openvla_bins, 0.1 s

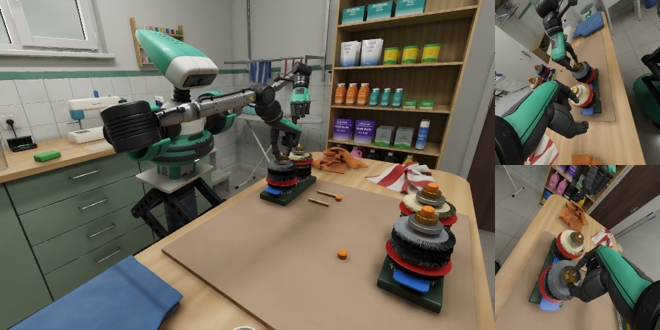R 115 -35 787, 4 94 35, 78 -25 57, 19, tips 13 22 124, 16 69 125, 7 44 63, -10 43 56, -22 42 51. L 188 -168 963, 3 94 35, 23 -35 91, 28, tips 15 -17 124, 15 -76 125, 6 -44 74, -10 -41 66, -22 -39 60. Base. Camera 413, -3 -94 -35

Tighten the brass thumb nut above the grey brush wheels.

126 127 129 128 129 129 49 130 128 128 128 130 128 128 128 132 128 127 132 128 127 131 128 128 128 128 128 128 75 128 128 128 128 128 128 128 128 128 128 128 128 128 128 128 128 128 128
